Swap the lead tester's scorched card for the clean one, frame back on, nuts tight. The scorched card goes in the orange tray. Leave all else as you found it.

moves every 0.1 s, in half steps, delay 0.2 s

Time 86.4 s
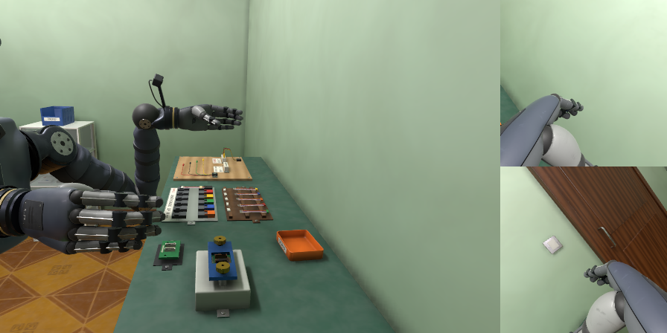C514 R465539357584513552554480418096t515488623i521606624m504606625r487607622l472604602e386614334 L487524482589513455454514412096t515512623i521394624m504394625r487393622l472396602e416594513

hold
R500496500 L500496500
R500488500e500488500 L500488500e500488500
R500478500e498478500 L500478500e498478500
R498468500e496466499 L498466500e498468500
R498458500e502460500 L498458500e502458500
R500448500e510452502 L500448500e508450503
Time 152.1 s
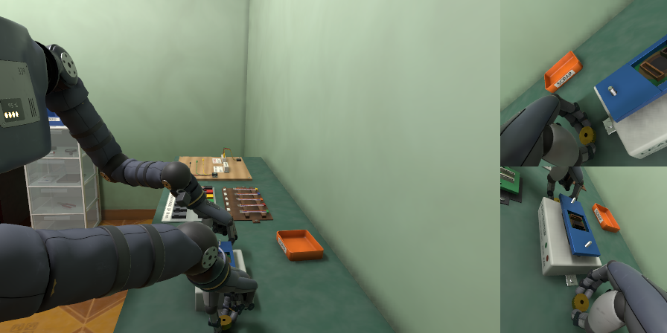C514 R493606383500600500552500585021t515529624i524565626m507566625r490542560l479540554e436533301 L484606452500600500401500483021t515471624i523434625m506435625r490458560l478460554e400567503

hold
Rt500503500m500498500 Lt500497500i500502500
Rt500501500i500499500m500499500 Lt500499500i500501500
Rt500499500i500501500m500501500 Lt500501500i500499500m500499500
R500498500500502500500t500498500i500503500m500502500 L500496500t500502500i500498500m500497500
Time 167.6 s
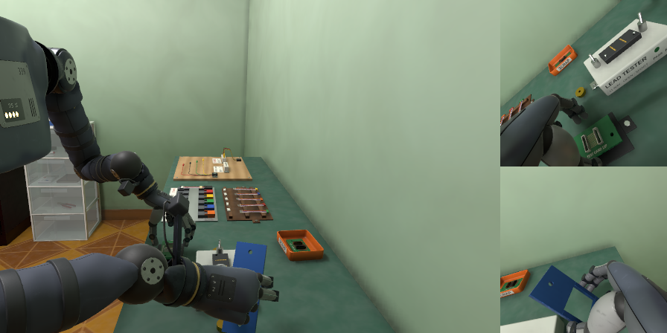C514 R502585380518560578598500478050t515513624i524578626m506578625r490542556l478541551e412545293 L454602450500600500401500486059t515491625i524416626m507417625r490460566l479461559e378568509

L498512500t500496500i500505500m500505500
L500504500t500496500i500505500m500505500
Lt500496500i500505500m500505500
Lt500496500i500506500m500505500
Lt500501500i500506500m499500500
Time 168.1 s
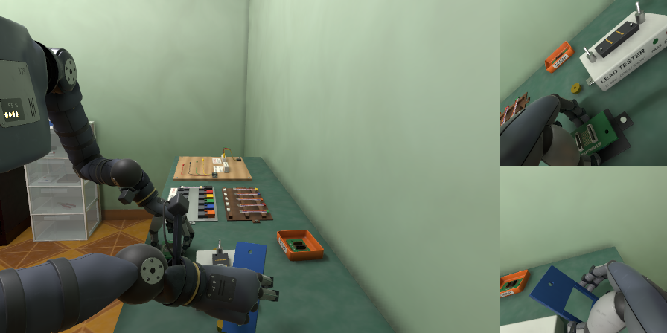C514 R502585380518560578598500478050t515513624i524578626m506578625r490542556l478541551e412545293 L454605450500600500401500486046t515486625i524424626m507425625r490460566l479461559e378567509

Lt500497499i500502499m500502499
Lt501489499i499504499m500504499r500500498l500499498
Lt501481497i499506498m500508498r500500497l501500497
L498496500t501481497i499508499l501499497
L498484500t501481497i499509499m499509498r500500497l501499497
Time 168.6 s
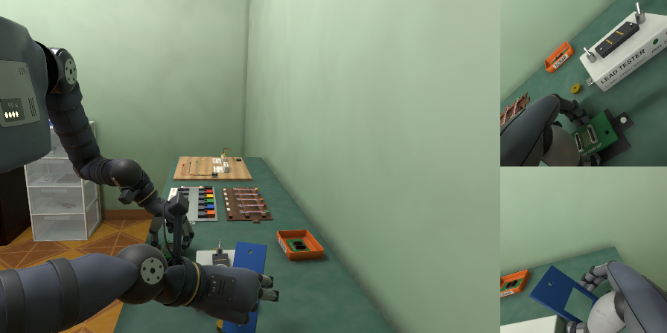C514 R502585380518560578598500478050t515513624i524578626m506578625r490542556l478541551e412545293 L454605450500600500401500486044t515485624i524426625m506426625r490460564l479461558e378567509

L500466500i499510498r500500497
L502442500m500510497l500500498
L505422497r500500497l500500498
L519418483
L536424467r500499497l500499498
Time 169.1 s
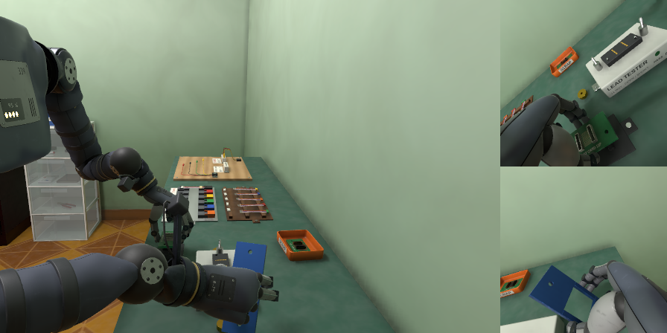C514 R502585380518560578598500478050t515513624i524578626m506578625r490542556l478541551e412545293 L454593450500600500401500486043t515485624i524427625m506427625r491460560l479460554e381568508

L554448452
L568474440e587510433
L573490434i499509499r499499499l500499499e582504432
L573498434e571498432
L573500433e565494433
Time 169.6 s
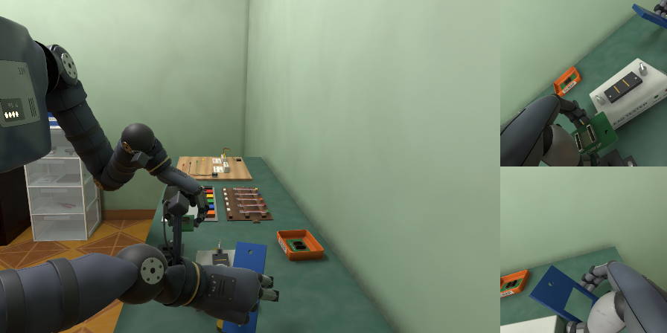C514 R502585380518560578598500478050t515513624i524578626m506578625r490542556l478541551e412545293 L469581437499600501401500486043t515485624i524427625m507427625r490459557l479459552e403571491

L573500434i499509498r500499499l500500499
L568506438
L559516446
L536534467
L512546488
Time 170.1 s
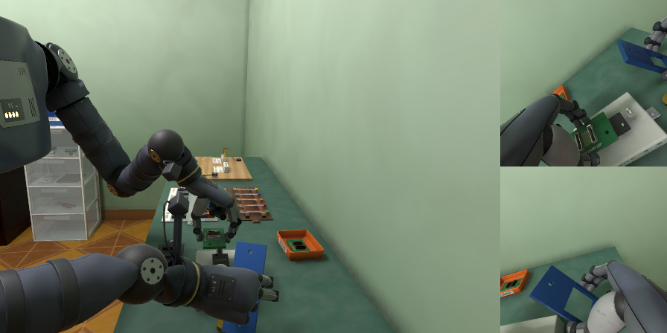C514 R502585380518560578598500478050t515513624i524578626m506578625r490542556l478541551e412545293 L488583419499600501401499487043t515485624i524427626m507427625r490458556l478458551e418568474

L500542500
L497530504
L500514502
hold
hold
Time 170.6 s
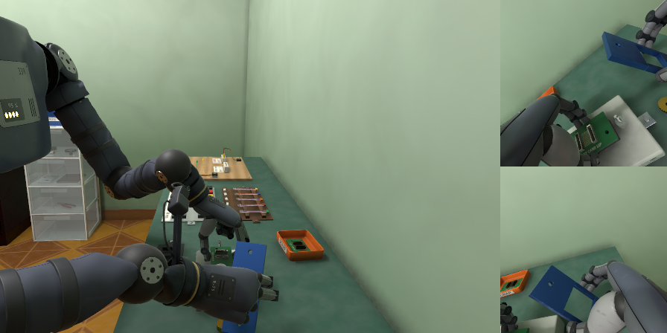C514 R502585380518560578598500478050t515513624i524578626m506578625r490542556l478541551e412545293 L489592418500600500401500487043t515485624i524427625m507427625r490458556l478458551e416570473

hold
L498502502
L497506504498500500500
L498510502
L498510500
L498506500
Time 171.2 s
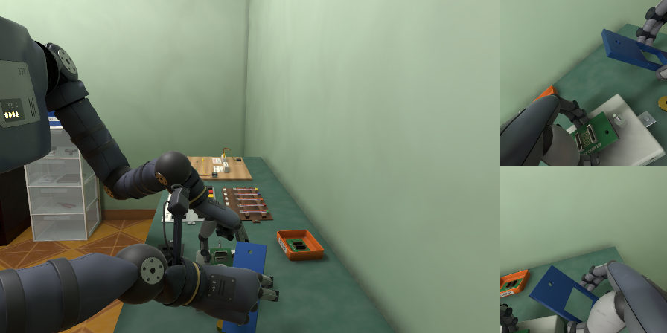C514 R502585380518560578598500478050t515513624i524578626m506578625r490542556l478541551e412545293 L489593418500600500401500486043t515485624i524427625m507427625r490458556l478458551e415570474

L500502500
hold
hold
Lt501486498i499506499m499507498r500499500
R500500500500498500500 Lt500495500i500502500m500502500r500499500
R500500500500500500500 Lt500501500i500499500m500499500r500501500
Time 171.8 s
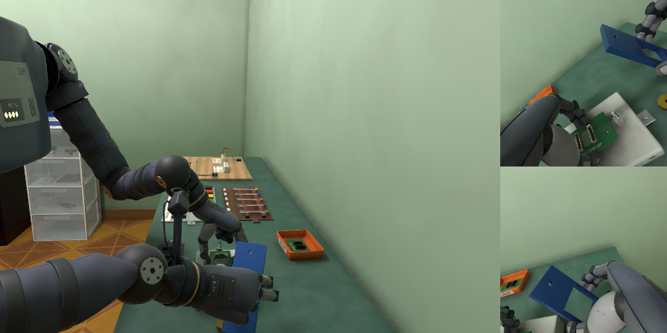C514 R502585380518560578598500478050t515513624i524578626m506578625r490542556l478541551e412545293 L489594418500600500401500486043t515485624i524427625m506427625r490458556l478458551e415570474

L500496500t500502500i500498500m500498500r500501500
L500482500t500503500i500497500m500497500
R500498502498498500500 L500464502t500504500i500496500m500496500
R496494514492496501500 L496448510496498497500t500508500i500489500m500489500r500500503l500501504e513492508
R492492527482494501500 L495440519488494496500t500505500r500501504l500501503e509492520
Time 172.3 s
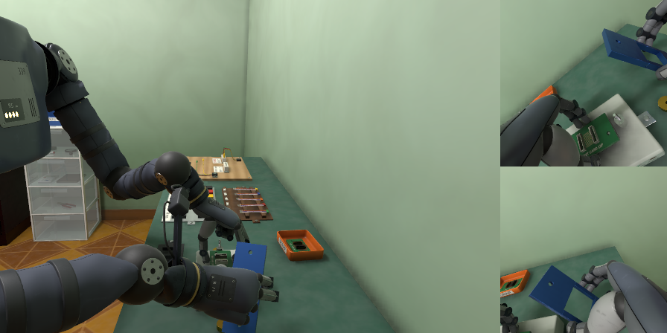C514 R502585380517561578598500479050t515513624i524578626m506578625r490542556l478541551e413545293 L489590418500600499401500486050t515489625i524423626m506423625r490458556l478458551e416570474

R485490546471490502500 L492448539477488492500r500501507l501502505e487500545
R483484560463486502500 L489464559466484487500l500500503e454510562
R480484566459486502500 L485482569460482486500r500501504l500499503
R480484566457486501500 L483494568460482486500r500500502l500500502
R480484564457484501500 L484498564460482486500t500499500r500500502
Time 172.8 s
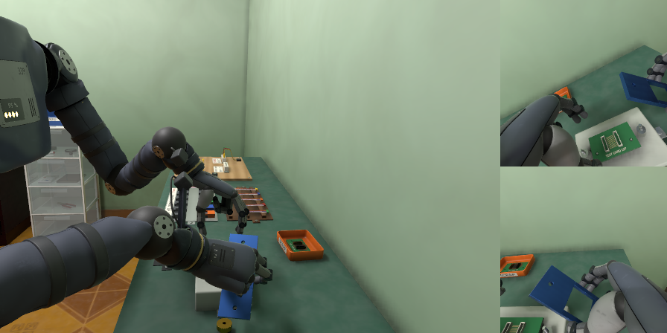C514 R498583392509580559599497489050t515513624i524578626m506578625r490542556l478541551e423544299 L487579429510597476403504475065t515494625i524414626m506414625r490459564l478459556e408571486

R480484564457484501500t501523496m500488496 L486498565460482486500
R480486564457486501500e571492576 L486498567460482484500l500500501
R480488566457486501500e570488584 L484498566460482484500r500500501
R480490566457486501500e563486591 L484498564462482486500
R478494561461486502500e552486593 L486498561464482486500l501501501
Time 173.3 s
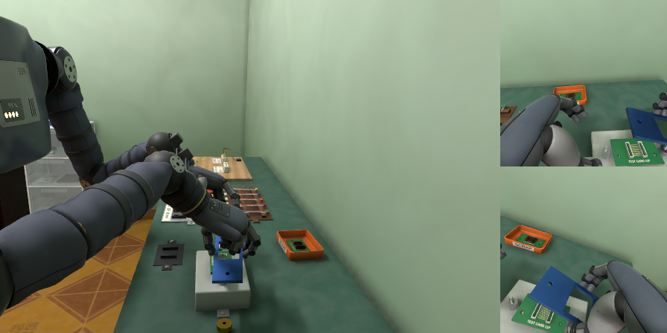C514 R492580408502597524600497504050t515512624i524578625m506578625r490542556l478541551e442543318 L484577446529578445410504457064t515493625i524414626m506414625r490460566l478460558e383573499

R485510546469488501500e533492572 L488500549470484487500
R489526529480492501500e515500547 L491500533477490492500
R494530511e503506523 L496500515488494496500
R500526502
R500516498
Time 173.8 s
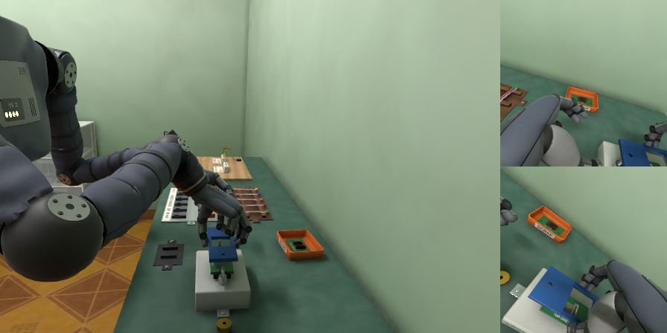C514 R489584418500600500599500514050t515512624i524578625m507578625r490542556l478541551e450542335 L482576457543560433416500446064t515493625i524414626m506414625r490460566l479461559e367570502

hold
R500500500
hold
R500500500
R500502500500502500500
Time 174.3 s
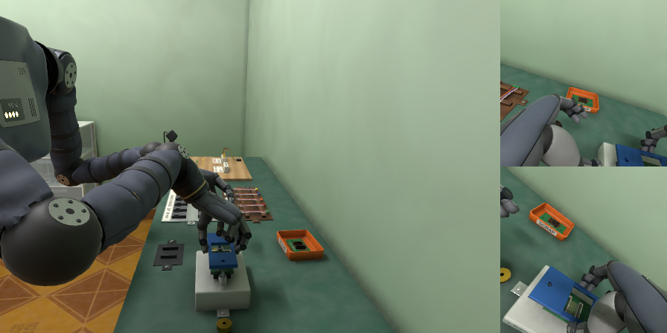C514 R489586418500600500599500513050t515512624i524578625m507578625r490542556l478541551e449543334 L482576457543560433416500446064t515493625i524414626m506414625r490460566l479461559e367571502

R500504500
R500506502
R500508502
R500514500
R498518500
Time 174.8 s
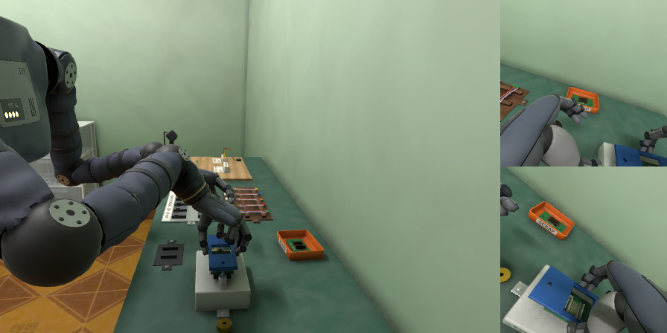C514 R489588418500600500599500513050t514512624i524578625m507578625r490542556l478541551e448543335 L482576456543560433416500446064t515493625i524414626m506414625r490460566l479461559e367571502

R498518500
R500516500
R500510500t503523496m500489497
hold
hold
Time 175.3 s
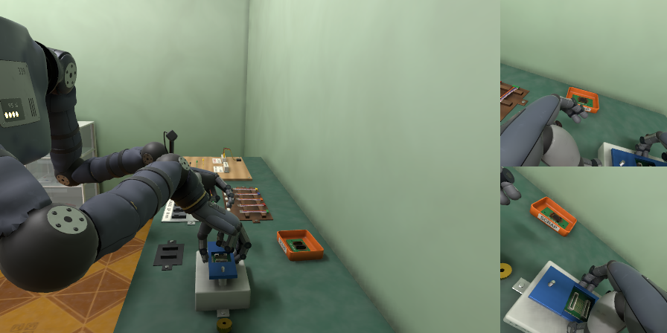C514 R489593418500600500599500513050t514512624i524578625m507578625r490542556l478541551e447545335 L482576456543560433416500446064t515493625i524414626m506414625r490460566l479461559e367571502

Rt502518498i499492499m499492498 Lt500497500i500503500m500504500
Rt500506500i500497500m500497500 Lt500496500i500504500m500505500
Rt499499500i500501500m500501500 Lt500496500i500504500m500505500
R500498500t500498500i500502500m500502500 L500500500502502500500t500496500i500504500m500505500
R500484500t500497500i500503500m500503500 L502502498508504503500t500496500i500505500
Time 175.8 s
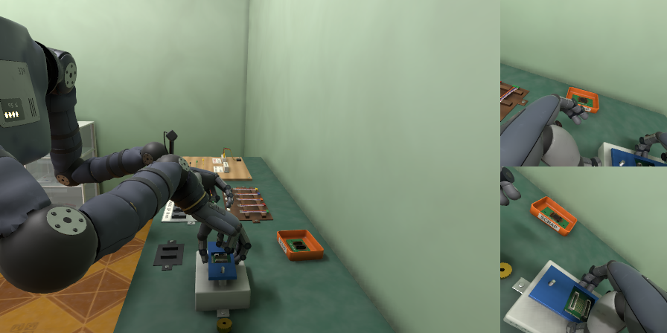C514 R489592418500600500599500513053t515511625i524579626m507579625r490542556l478541551e447545335 L482576456543560433416500446057t515490625i524417626m506418625r490460566l479461559e367571502

R500466498500498500500t500496500i500504500m500504500 L503504496515506506500t500496500
R503452482498486500500t500496500i500507500m500506500r500500503l500499504 L505506495525510510500t500496500m500502500r500500499
R504448462498474500500t500498500i500505500r500499504l500499503e509460443 L505508491534514513500t500498500m500501500r499500500
R507464444500462500500r500498507l501498505 L506510489540518514500
R508486434502454502500t500501500r500499504l500500503 L506510487540518516500
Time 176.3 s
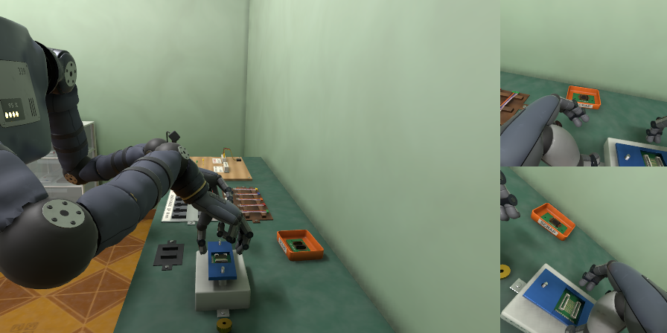C514 R489583414500600499597500522064t515506625i524586626m507585625r490542558l478541553e449540329 L482579456533574442412503453047t515484625i524422626m506422625r490460566l479461559e375570505

R507498432502450502500r500500504l500500503 L506512489540518516500
R507500432500450500500r500500502l500500503 L506512489540518516500r501500500
R507502432500450500500r500500502l500500502 L506512489540516516500
R509504433500450500500r500500502l501500501 L506514487540516514500
R509516433500452500500r500500502l501500501 L506520487540518514500e562488489
